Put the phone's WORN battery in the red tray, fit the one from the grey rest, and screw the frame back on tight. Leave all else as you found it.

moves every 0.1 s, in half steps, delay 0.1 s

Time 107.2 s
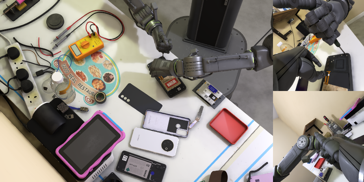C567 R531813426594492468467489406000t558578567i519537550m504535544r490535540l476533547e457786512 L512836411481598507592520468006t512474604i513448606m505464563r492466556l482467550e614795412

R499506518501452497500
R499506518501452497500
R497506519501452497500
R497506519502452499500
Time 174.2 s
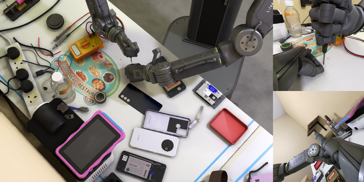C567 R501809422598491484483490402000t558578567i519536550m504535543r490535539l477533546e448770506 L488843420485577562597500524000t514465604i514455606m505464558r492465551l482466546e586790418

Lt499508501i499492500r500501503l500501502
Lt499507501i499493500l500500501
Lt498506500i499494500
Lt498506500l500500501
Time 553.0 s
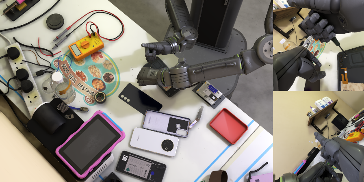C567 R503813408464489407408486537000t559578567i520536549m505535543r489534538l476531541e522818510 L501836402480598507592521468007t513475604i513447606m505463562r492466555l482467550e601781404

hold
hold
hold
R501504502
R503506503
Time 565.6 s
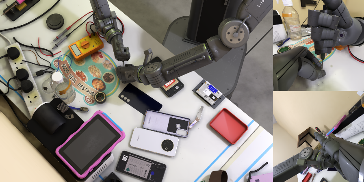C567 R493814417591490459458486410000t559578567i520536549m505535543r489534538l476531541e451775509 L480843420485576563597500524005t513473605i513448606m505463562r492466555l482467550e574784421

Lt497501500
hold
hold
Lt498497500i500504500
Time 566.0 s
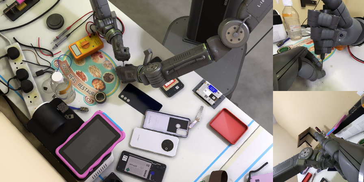C567 R493814417591490459458486410000t559578567i520536549m505535543r489534538l476531541e451775509 L480843420485576563597500524005t513473605i513448606m505463562r492466555l482467550e574784421

Lt499495500i500506500
Li500506500
Lt499494500i501507500
Lt499494500i501506499
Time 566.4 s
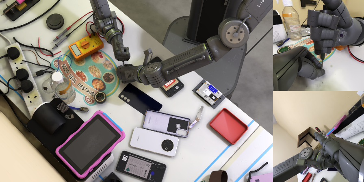C567 R493814417591490459458486410000t559578567i520536549m505535543r489534538l476531541e451775509 L480843420485576563597500524000t514469605i513454606m505463562r492466555l482467550e574784421

hold
Lt499495498i501504499m500501499r500500499
Lt499494497i501505498m500500497r500500498l501500498
Lt499492497i501508497m500500497
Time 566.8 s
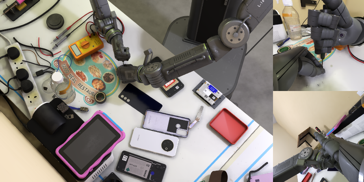C567 R493814417591490459458486410000t559578567i520536549m505535543r489534538l476531541e451775509 L480843420485576563597500524000t514467605i514457606m505463561r492466554l482467549e575784421

Lm500500497r500500498
Lm500500497r500500498l500500498
Li501506498r500500498
Lr500500498
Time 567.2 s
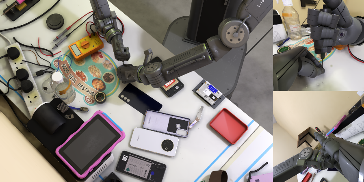C567 R493814417591491459458486410000t559578567i520536549m505535543r489534538l476531540e451775509 L480843420485577563597500524000t515467605i514457605m505463557r492466552l482467547e575784421

hold
R503496501 Lr500499499l500499499
R503492501
R502488499e496492495
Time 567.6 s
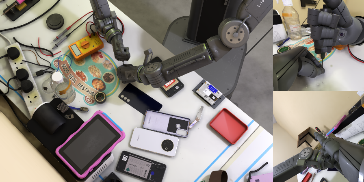C567 R493813417591491459458486410000t559578567i520536549m505535543r489534538l476531540e450775509 L480843420485577563597500524000t515467605i514457605m505463557r492465550l482466546e575784421

R502484499
R503482501
R500480506
R501480508 Li501505498
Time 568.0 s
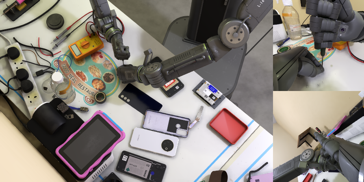C567 R493811417591490459458486410000t559578567i520536549m505535543r489534538l476531540e449772509 L480843420485577563597500524000t514464604i514458605m505463557r492465550l482466546e575784421

Li501506498
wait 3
Lt499496499i501506498
Lt499501499i500501499m500500502r500500502l500500501
Lt498507500i499494500m500500504r500502503
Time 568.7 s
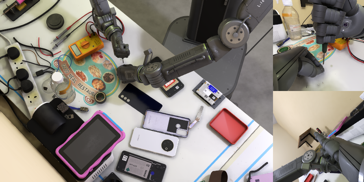C567 R493809418591490459458486410000t559578567i520536549m505535543r489534538l476531540e449771510 L480843420485577562597500524000t514465604i514456606m505463557r492465550l482466546e575784421

Lt499509500i499492500m500500505r500502503l500500501
Li499492500r500501503l500500501
Lt499507501i499492500l500500501
Lt498505501r500499502l501501503
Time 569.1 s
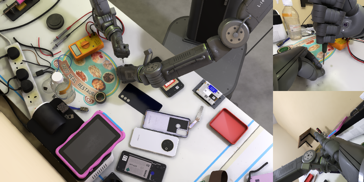C567 R493809418591490459458486410000t559578567i520536549m505535543r489534538l476531540e449771510 L480843420485577562597500524003t514472604i513450605m506463562r492467554l482466547e575784421

Li499495500
hold
Lt499496499i500502499
Lt500485495i502514496m500500498r500500498l500500499
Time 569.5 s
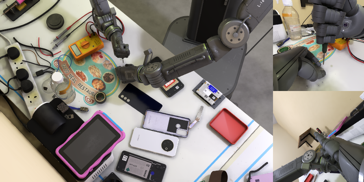C567 R493809418591490459458486410000t559578567i520536549m505535543r489534538l476531540e449771510 L480843420485577562597500524006t514473604i513446605m506463562r492466556l483467550e575784421

Lt502473489i505525490m500500497l500500498
Lt504470483i506528484r500500497
Lt499510503i499492503m500500501r500500501l500500501
Lt499511503
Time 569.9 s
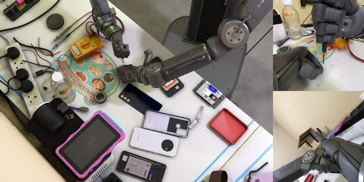C567 R493809418591490459458486410000t559578567i520536549m505535543r489534538l476531540e449771510 L480843420485577562597500524000t514462601i514456602m506463560r492466553l482467548e575784421

hold
Lt499508502m500500501l500500501
L505498502i499498501
Lt498505501
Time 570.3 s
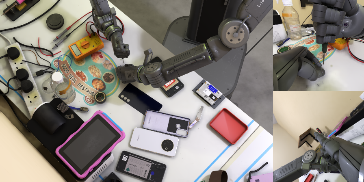C567 R493809418591490459458486410000t559578567i520536549m505535543r489534538l476531540e449771510 L480843420485577562597500524004t514472604i513449605m506463562r492466555l482467550e575784421

hold
Lt498503500i499499500
R503498501 Li499499500
Lt498502500
Li500498500
R499492509 L504494498
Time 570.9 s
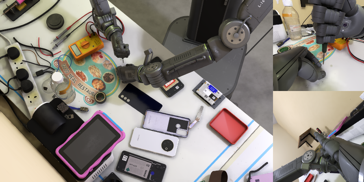C567 R493809418591490459458486410000t559578567i520536549m505535543r489534538l476531540e449771510 L480843420485577562597500524007t513475604i513448605m506463562r492466555l482467550e575784421

R499488513500504500500 L504488498i499498500
R510488502499526498500 L501478493t498501500i500499500
R524494485497552499500 L500470489498502501500t500499500i500501500
R535500475500572500500 L510470483491508504500t501498500
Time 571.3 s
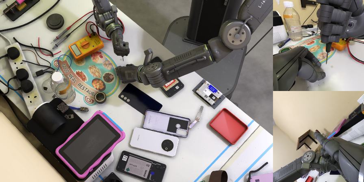C567 R494807417585489448447485417000t559578567i520536549m505535543r489534538l476531540e450772513 L480840418485577562597500524009t512476605i513447605m506463562r492466555l482467550e576783419

R536502472500582500500e542580508 L521474478480514509500
R533504471502586499500e555594496 L534482473466522512500
R530506472502586499500 L543486469459528515500
R527506476504586498500 L549490466452532516500e550490459
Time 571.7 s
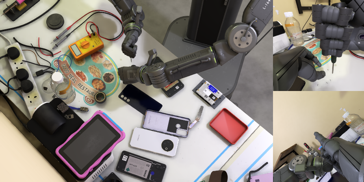C567 R498808411550488414414485451000t559578567i520536549m505535543r489534538l476531540e458787513 L485837413486585550599509512007t512474605i513447605m506463562r492466555l482467550e582782414

R526506478504586498500e620628482 L553492465451534516500
R525504481502586499500e657632486 L553492465451534516500
R522504484502586499500e690626488 L553494467452536516500
R520504490500588500500e713606480 L553494467452534516500
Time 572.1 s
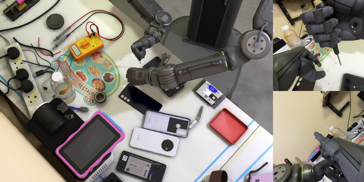C567 R500809407503489401401486498000t559578567i520536549m505535543r489534538l476531540e482808510 L493836406485595526597519488006t512474605i513447605m506463562r492466555l482467550e592781407

R519504494500584500500e716578468 L551496468452534516500
R521510498500562500500e670546470 L538496477466524512500
R521514498500534500500e609520480
R513516501e558506493 L507498497494504500500
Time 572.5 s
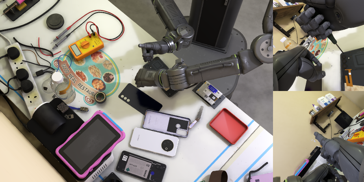C567 R502810406465490407408486536000t559578567i520536549m505535543r489534538l476531540e511818506 L500836401480598507592521468006t512474605i513447605m506463562r492466555l482467550e599780404

R505512502e530502500
Re516502502
hold
hold
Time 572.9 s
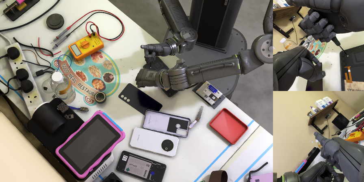C567 R503812406464490407408486537000t559578567i520536549m505535543r489534538l476531540e515819506 L500836401481598507592521468006t512474605i513447605m506463562r492466555l482467550e599780404

hold
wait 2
L499500503
R500498500
L499500503
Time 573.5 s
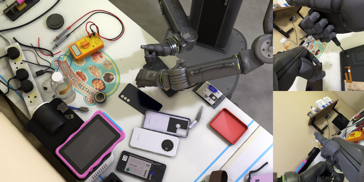C567 R503812406464490407408486537000t559578567i520536549m505535543r489534538l476531540e515819506 L500836401481598507592521468006t512474605i513447605m506463562r492466555l482467550e599780404

hold
hold
R501502502
R499506503e512500504
R499508503e519500505
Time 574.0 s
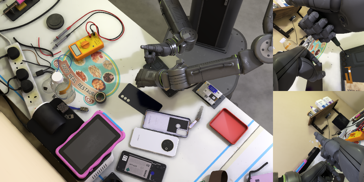C567 R503812406464490407408486537000t559578567i520536549m505535543r489534538l476531540e516819506 L500836401481598507592521468006t512474605i513447605m506463562r492466555l482467550e599780404

R501508502e522500506
hold
hold
hold
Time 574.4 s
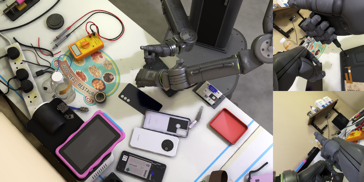C567 R502813406464490407408486537000t559578567i520536549m505535543r489534538l476531540e518819507 L500836401481598507592521468006t512474605i513447605m506463562r492466555l482467550e599780404

R501496502
R501492502e517500504
Re522500506
R502492504
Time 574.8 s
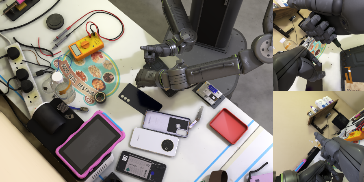C567 R502813406464490407408486537000t559578567i520536549m505535543r489534538l476531540e520819508 L500836401481598507592521468006t512474605i513447605m506463562r492466555l482467550e599780404

hold
R503496503
R503500501
hold
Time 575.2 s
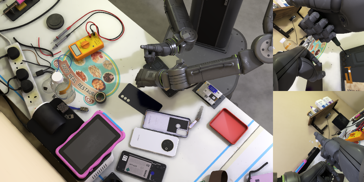C567 R503812406464490407408486537000t559578567i520536549m505535543r489534538l476531540e521819508 L500836401481598507592521468006t512474605i513447605m506463562r492466555l482467550e599780404

R501502502
R501504502
R501506502
R501506502
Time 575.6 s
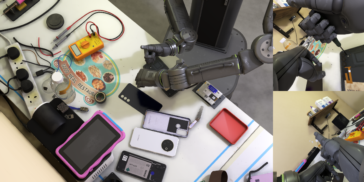C567 R503813406464489407408486537000t559578567i520536549m505535543r489534538l476531540e521819508 L500836401481598507592521468006t512474605i513447605m506463562r492466555l482467550e599780404

hold
hold
R501498502
R501494502
R501492502
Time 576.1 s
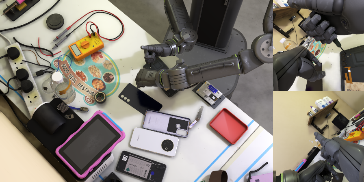C567 R503813406464490407408486537000t559578567i520536549m505535543r489534538l476531541e522819508 L500836401481598507592521468006t512474605i513447605m506463562r492466555l482467550e599780404

R501492502
R503494501
hold
R503498501
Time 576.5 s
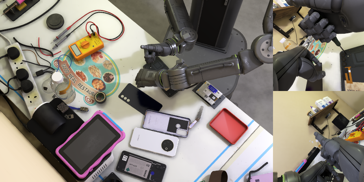C567 R503812406464490407408486537000t559578567i520536549m505535543r489534538l476531540e522819508 L500836401481598507592521468006t512474605i513447605m506463562r492466555l482467550e599780404

R501500502
R501502502
R501504502
R501506502
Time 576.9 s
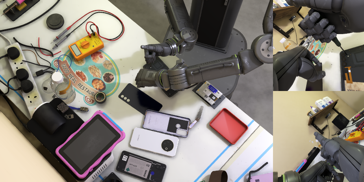C567 R503813406464490407408486537000t559578567i520536549m505535543r489534538l476531540e522819508 L500836401481598507592521468006t512474605i513447605m506463562r492466555l482467550e599780404

R501506502
hold
hold
R501498502
R501492502
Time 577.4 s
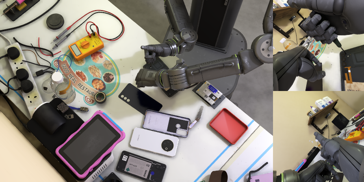C567 R503813406464490407408486537000t559578567i520536549m505535543r489534538l476531541e522819508 L500836401481598507592521468006t512474605i513447605m506463562r492466555l482467550e599780404

hold
R503492501
hold
R504496500
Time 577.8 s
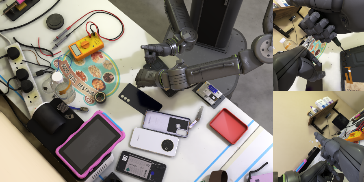C567 R503812406464490407408486537000t559578567i520536549m505535543r489534538l476531540e522819508 L500836401481598507592521468006t512474605i513447605m506463562r492466555l482467550e599780404

R504498500
R503500501
R503502501
R501504502
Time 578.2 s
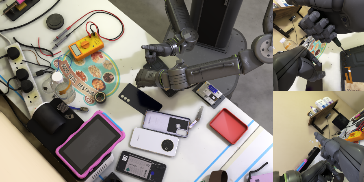C567 R503812406464490407408486537000t559578567i520536549m505535543r489534538l476531540e522819508 L500836401481598507592521468006t512474605i513447605m506463562r492466555l482467550e599780404

R501506502
R501506502
hold
hold
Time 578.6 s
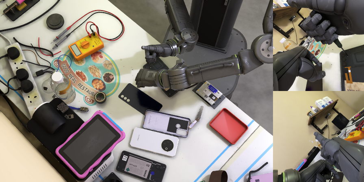C567 R503813406464490407408486537000t559578567i520536549m505535543r489534538l476531541e522819508 L500836401481598507592521468006t512474605i513447605m506463562r492466555l482467550e599780404

hold
hold
R501502502
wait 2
R501496502
R501492502
hold
R501492502
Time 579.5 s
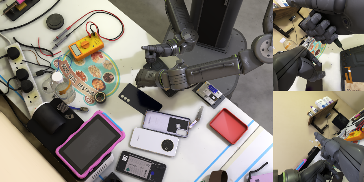C567 R503813406464490407408486537000t559578567i520536549m505535543r489534538l476531541e522819508 L500836401481598507592521468006t512474605i513447605m506463562r492466555l482467550e599780404

R499494503
hold
R499498503
R499500503
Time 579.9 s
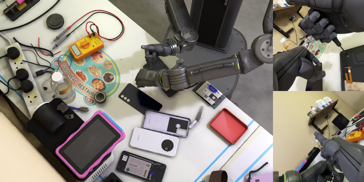C567 R503812406464490407408486537000t559578567i520536549m505535543r489534538l476531541e522819508 L500836401481598507592521468006t512474605i513447605m506463562r492466555l482467550e599780404

R499502503
R501504502
R501504502
R501504502
R501504502
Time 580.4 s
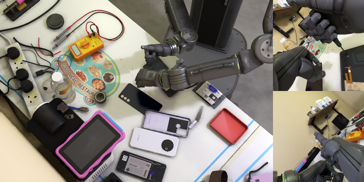C567 R503813406464489407408486537000t559578567i520536549m505535543r489534538l476531541e522819508 L500836401481598507592521468006t512474605i513447605m506463562r492466555l482467550e599780404

hold
hold
R501504502
R503506503
R506506504500492500500
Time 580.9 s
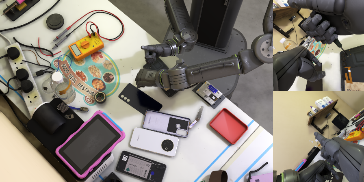C567 R503813406464490407408486537000t559578567i520536549m505535543r489534539l476531541e522819508 L500836401481598507592521468006t512474605i513447605m506463562r492466555l482467550e599780404

R508506503500480500500
R512506502498468501500
R514506503497460499500
R517506504497456499500
